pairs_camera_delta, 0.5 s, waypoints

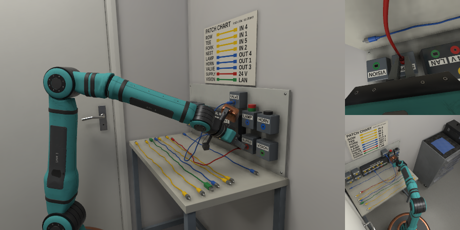R 283 128 995, 76 52 40, -38 -15 91, 12. Camera 406, -3 -98 -18

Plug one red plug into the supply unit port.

position x=+10 y=-1 z=+3 rotation rx=+0.1 ry=+0.1 rz=-0.5 grip=-12
